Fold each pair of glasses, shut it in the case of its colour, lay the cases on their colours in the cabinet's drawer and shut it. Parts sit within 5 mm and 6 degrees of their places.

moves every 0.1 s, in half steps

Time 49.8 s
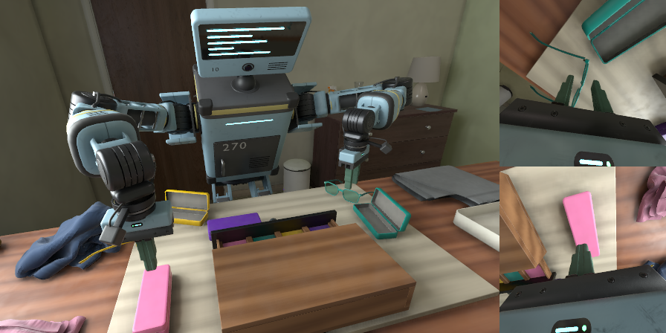C524 R447590348500600500403500477000e402526409 L580598438503600502429503429034e634533490

hold
hold
L500512498500498500486
L499524496
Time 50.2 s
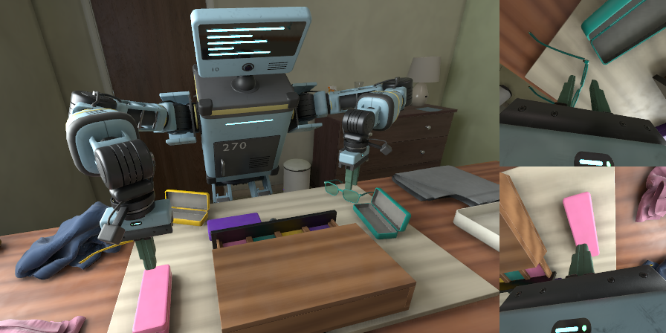C524 R447590347500600500403500477000e402526409 L580599438502600502430503429029e634533490

L501534496
L502536498
L500532500
L500522500
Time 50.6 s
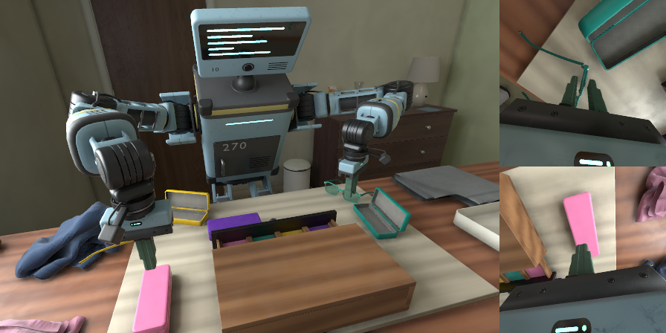C524 R447590347500600500403500477000e402526409 L580607437503600503430504429020e634536488

hold
hold
L500500500
hold
L500500500500498500494
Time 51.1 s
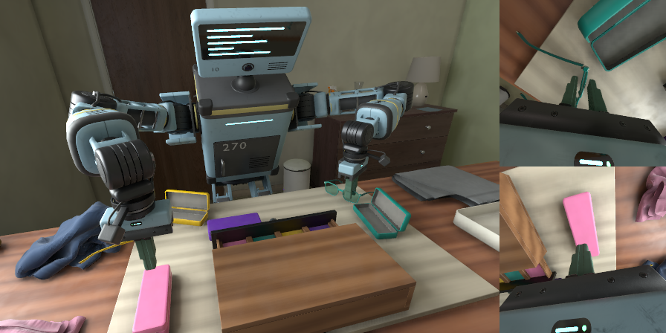C524 R447590347500600500403500477000e402526409 L580608437503600502430503429020e634537488

hold
L500500500500500500495
hold
L500500500500500500497
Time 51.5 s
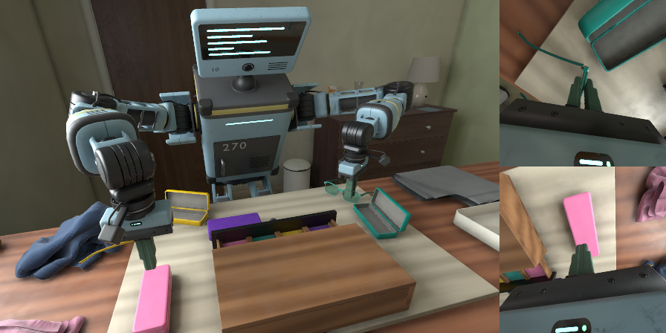C524 R447590347500600500403500477000e402526409 L580608437503600502430503428008e634537488

hold
R500500502500500500540 L500498500500500500497
R510494511501500496540 L500484500
R525486523503500490540e489488510 L500464500
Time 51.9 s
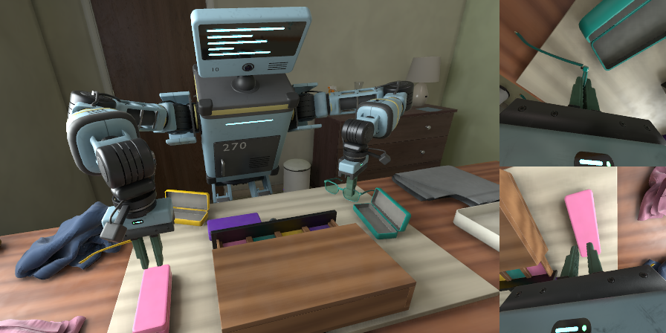C524 R448589348501600500403501477016e402525409 L580607437502600502430503428003e634536488

R547472544505500479540e480484513 L500436500500500500504e497472510
R565462562506500471535 L500412498
R574454570507500467500 L489404491500502502500
R577454576509500464500 L475412481499506506500
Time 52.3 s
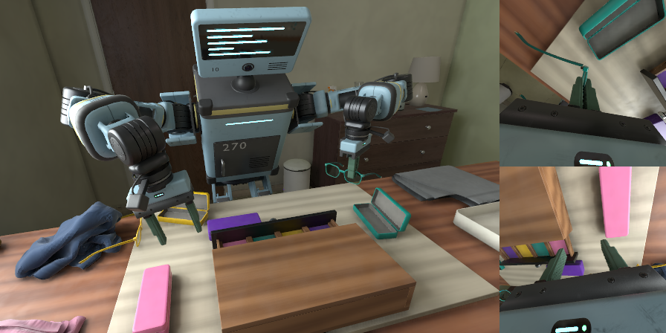C524 R463581362523597505405524478065e396523413 L579587436501600502430502429003e633530490

R579452576509500464500 L452430462496512513500
R579452576509500464500 L430448447495516519500e473468449
R579452576509500464500e480498513 L414462437493518523500e467472440
R579452576509500464500e481498511 L410464434491518525500e465480440
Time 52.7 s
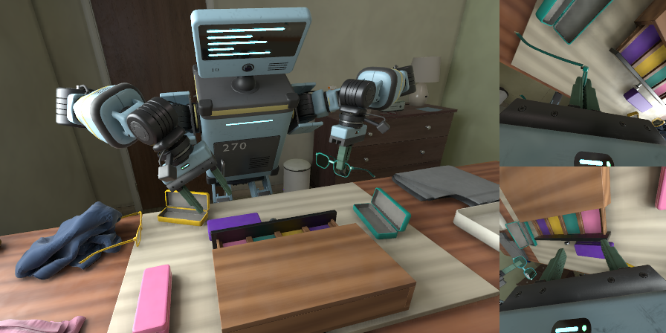C524 R480570379547588511415548480065e391523416 L563576424487599498422489438003e628523480

R579448576509500462500e485502508 L410464434489520526500e465488440
R579450576509500462500 L410464434489520526500e463492441
R579448576509500462500 L410464432487518524500e461498441
R577450574509500464500 L410464432487518524500e460500443
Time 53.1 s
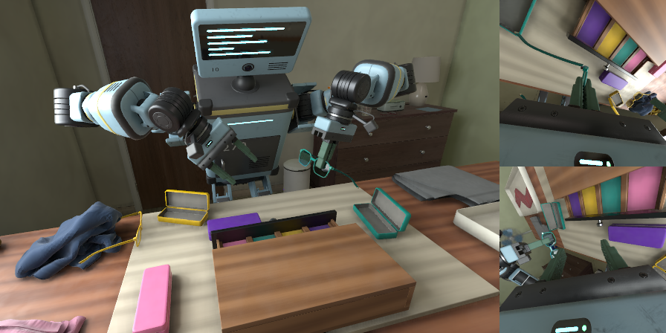C524 R497559395569571515431570484065e388523417 L544568410469595494418470451003e619521467

R568454567510500468500 L410464434485518524500e456502444
R558460556506500473500 L412462434485518524500e454504446
R538474537503500481500 L414464435485516524500e455508450
R519488518503500490500 L421466440485514522500e455508454
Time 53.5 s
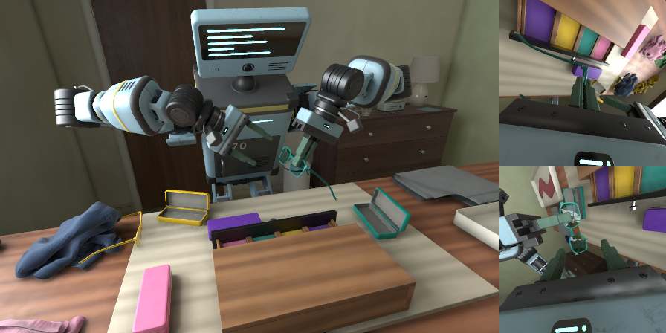C524 R507552405579558518443581487065e389524416 L525560396452587490419451466003e609522455

L439474456488510516500
L462484471491506509500
L484494486495504505500
hold
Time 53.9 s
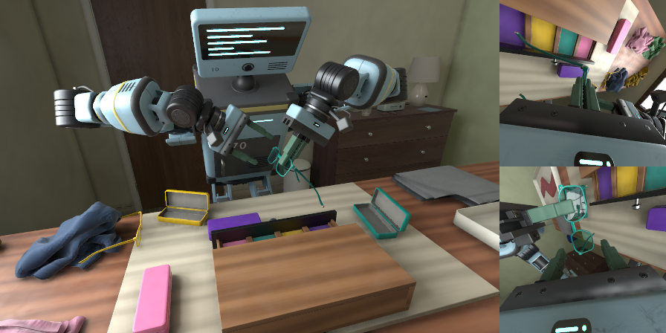C524 R507552405580557518444582487065e389524416 L518557391446583487421445473003e604523450

L500500500
R500500500
R502500500
R511506505
R521514507
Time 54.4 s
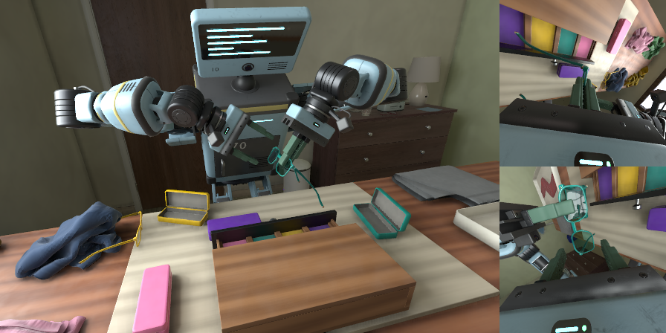C524 R508553406580557518444582487065e390524416 L517557391446583487421445473003e604523450

R527520508500500498500
R529520508
R523516507
R515510504
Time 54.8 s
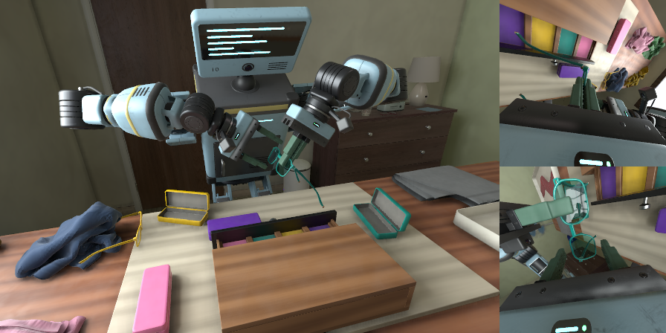C524 R514557407580557518445582487065e394524413 L518557391446583487421445473003e604523450

R508506501
hold
R500500500
R498498500500500500475
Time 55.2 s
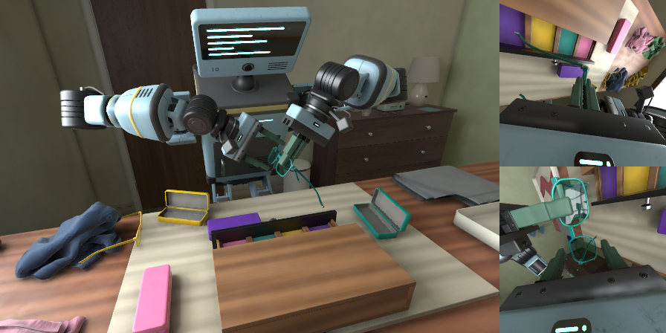C524 R515557408580557518445582487065e395524413 L518557391446583487421445473003e604523450

hold
R500500500
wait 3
R500500500500500500495
hold
hold
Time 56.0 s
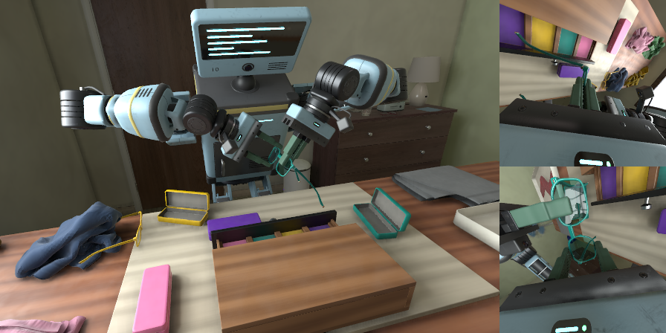C524 R515557408580557518445582487045e395524413 L518557391446583487421445473003e604523450

hold
hold
L500500500500500500515
hold
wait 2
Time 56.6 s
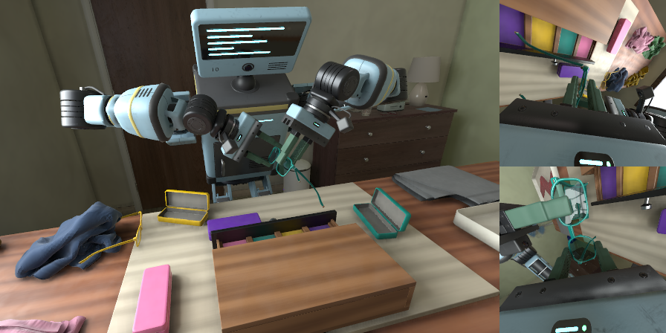C524 R515557408580557518445582487045e395524413 L518557391446583488421445473018e604523450

L502498500
L504494501
L510482503
L523468503
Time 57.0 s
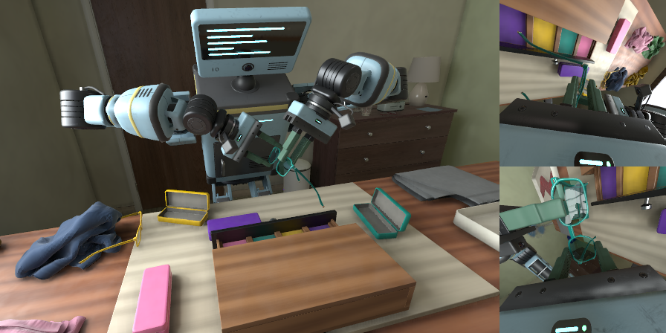C524 R515557407580557518445582487045e395524413 L519555391446583488421445473018e604523450

L534474495499502504500
L540504480496504513500
R502500500 L544534466491508519482
L548546457487510522500
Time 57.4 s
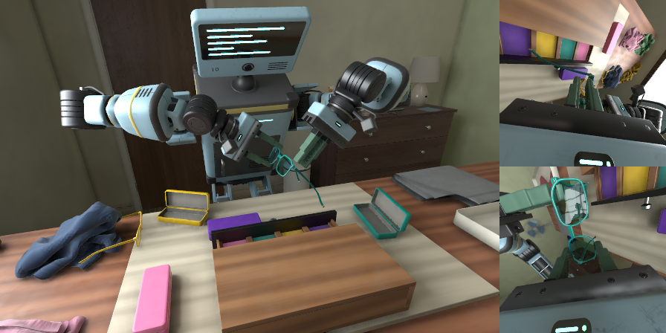C524 R515557408580557518445582487045e395524413 L528557386437577486426436479004e609528453

L537546460488508518500
L513540474493504511500
L491534495497502506500
L482528519
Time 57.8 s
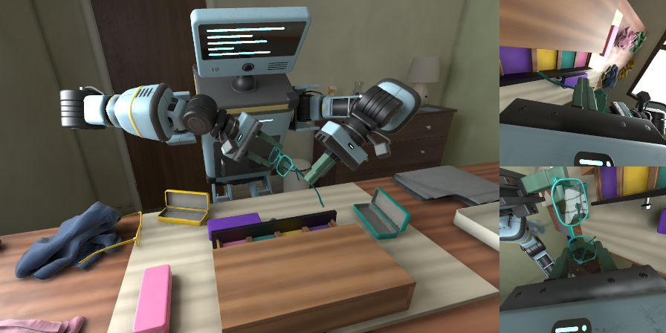C524 R515557408580557518445582487045e395524413 L530565382431571485431429485000e612538453

L483522539
L487512554
L485502563e524488527
L476490560
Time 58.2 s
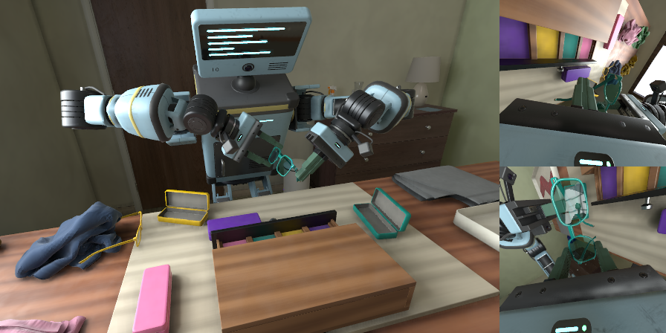C524 R515557408580557518445582487045e395524413 L527567394431571485431429485000e617538458

L469480551
L465474539
L468476529
L474480516
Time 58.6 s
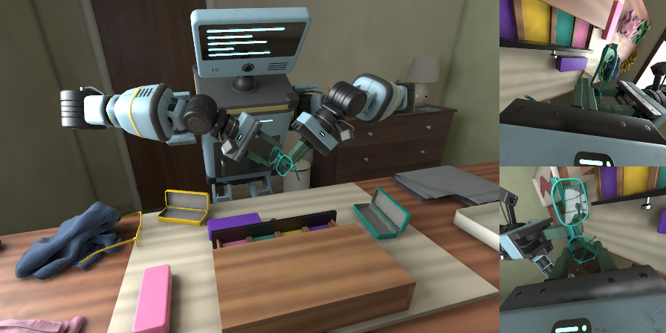C524 R515557408580557518445582487045e395524413 L520562402431571485431429484000e617534459

L483484506
L490490501
L496496501
L500498502
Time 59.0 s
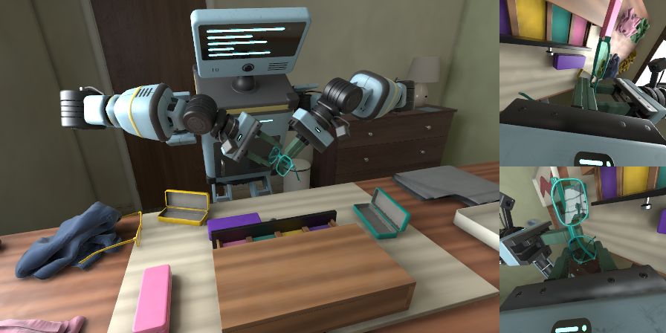C524 R515557408580557518445582487045e395524413 L518560402431571485431430484000e616532458

L509498507
L524498515
L534498530
L529498548
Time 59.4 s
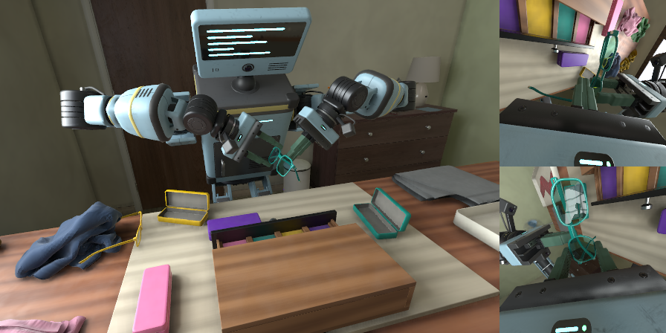C524 R515557408580557518445582487045e395524413 L522560405431571485431429485000e620533462

L517500566
L503508582e531496548
L492514576e519492536
L485518549
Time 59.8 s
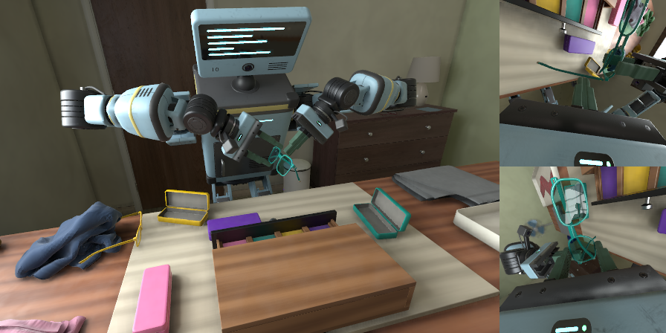C524 R515557408580557518445582487045e395524413 L523562422431571484431429485000e626532472

L484522514
L486526486
L495522462
L504514445
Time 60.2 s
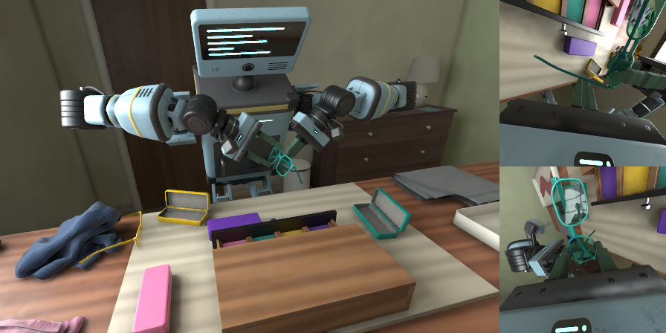C524 R515557408580557518445582487045e395524413 L521566418431571485431429485000e624534469

L505500437
L497486436
L490478445
L486478460
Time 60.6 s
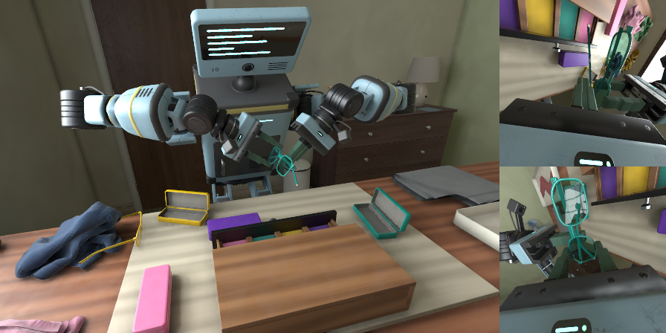C524 R515557408580557518445582487045e395524413 L520563405431571485431429485000e620534462

L486480474
L490486483
L495492491
hold
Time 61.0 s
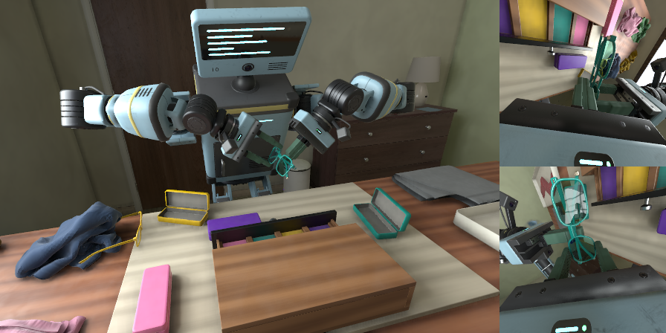C524 R515557407581557518445582487045e395524413 L519561403431571485431430484000e617533459

L506498501
L521500505
L533498507
L538494509
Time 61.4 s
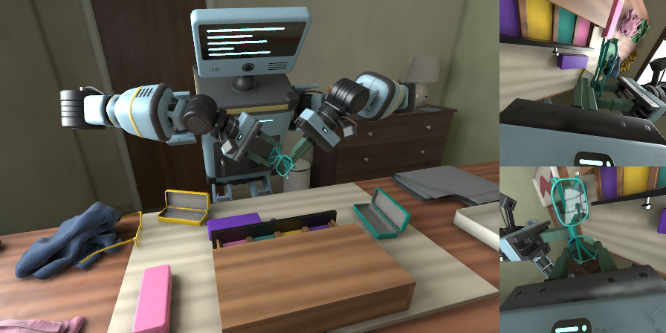C524 R515557408580557518445582487045e395524413 L524561403431571485431429485000e619534461

L529492508
L515496504
hold
hold
hold
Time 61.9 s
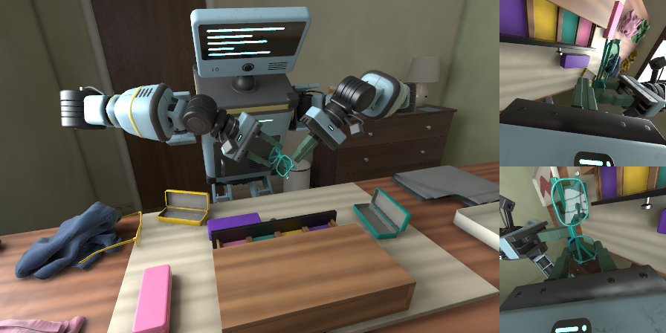C524 R515557408580557518445582487045e395524413 L526560404431571485431429485000e621534464

B500501501
B502506504
B503512508
B505518512
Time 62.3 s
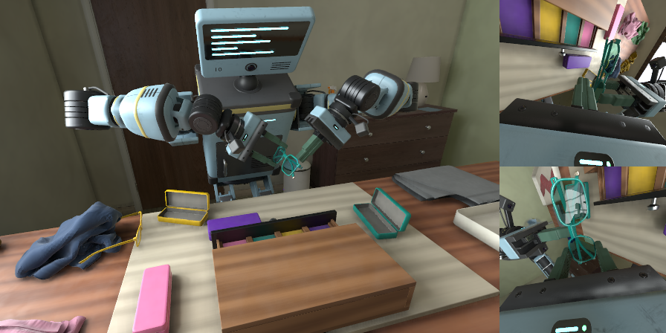C524 R520557408580556519445583486045e399524412 L531560405431571484431430483000e624534465

B506524516
B507529519
B508532521
B509534523
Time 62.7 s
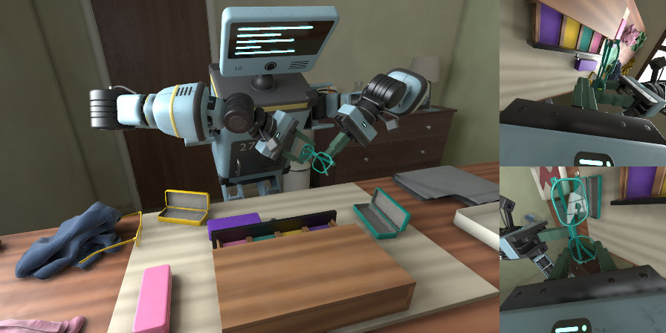C524 R539557410579557524446582483045e417524407 L551560407432571480432429479000e639534472

B509536524
B509536524
B509534522
B508531521
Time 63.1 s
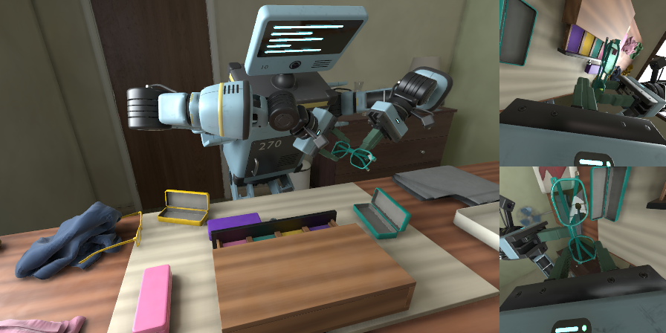C524 R563557413577557529447582479045e441524402 L574560412434571475434429475000e657534483

B507528519
B506523516
B505518512
B503512508
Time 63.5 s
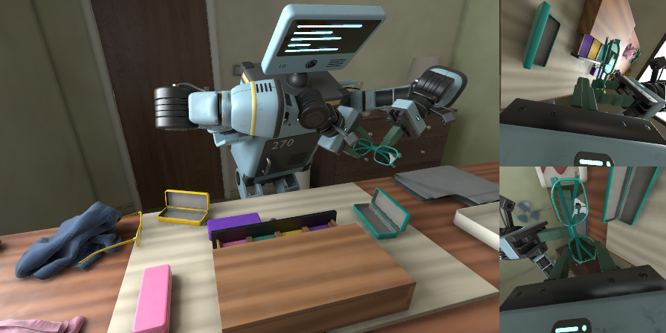C524 R577557417575557533448582477045e457524399 L589560415435571472435429472000e670534491

B501506504
hold
hold
hold
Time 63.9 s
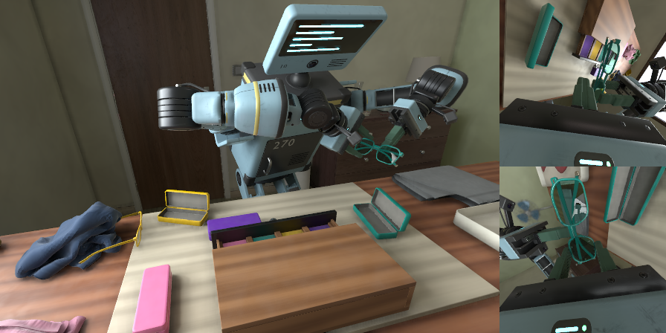C524 R578557417576557533448582477045e459524399 L589560416435571472435429472000e671534492

hold
hold
hold
hold
R500506498501502506500 L511500507500500502540
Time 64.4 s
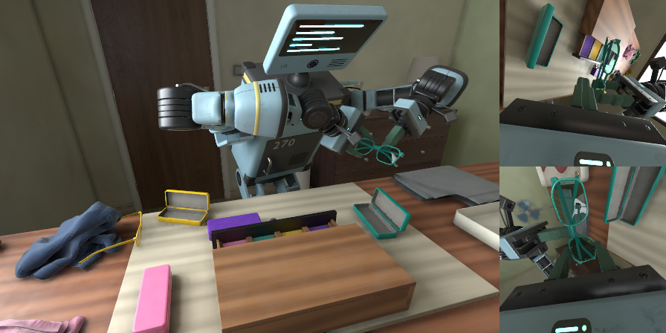C524 R578557417575557533448582477045e459524399 L590560416435571472435429472000e671534492

R501516494500504512500 L526500514498500502540
R503528492499506522500 L552498525497500505540
R502540488499508533500 L570496537497500506540
R502548486498510541500 L583496543497500508535
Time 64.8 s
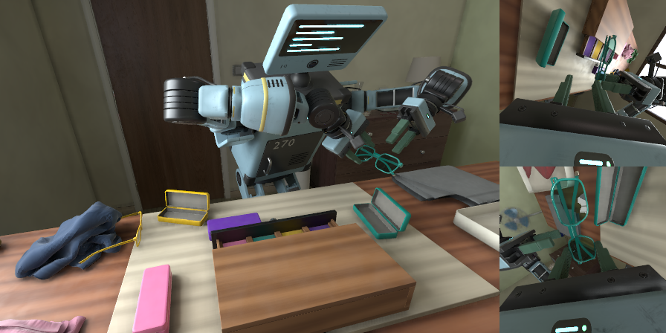C524 R578562415569565531438576479045e465519399 L597559420434569471437427473038e676538502

R502550484496512543500 L589496546497500508500
R501548482494512543500 L591496546497500508500
R501548482494514541500 L589496546497500508500
R499548482494516541500 L589496546497500508500
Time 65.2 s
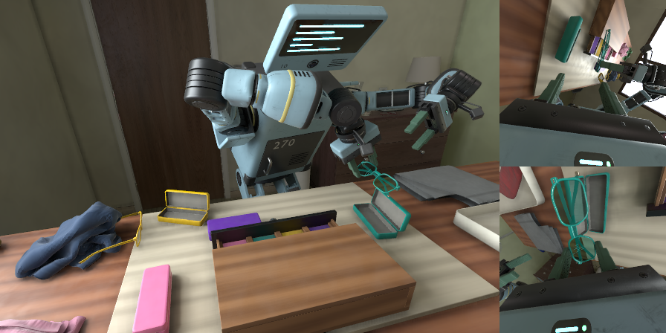C524 R578574411545586522414549485045e479511401 L619558431429563469442422475066e680543520

R500548484493516539500 L587496544497500508500e504506570
R500544484491514538500e572490510 L572498538497500508500
R500540484491514536500e566502507 L555498529497500506500
R500530488493510525500 L532498516
